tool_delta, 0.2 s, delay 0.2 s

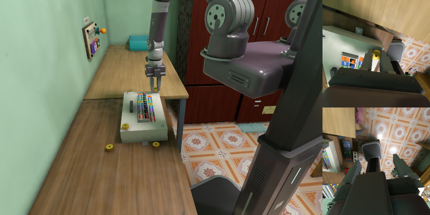R 338 132 1031, 0 100 0, 89 0 46, 94. L -22 419 885, 1 100 -1, 97 -1 25, 24. Base. Camera 502, 1 52 86, 100 -2 0

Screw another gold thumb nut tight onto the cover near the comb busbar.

L499500505500500500476 B500500500
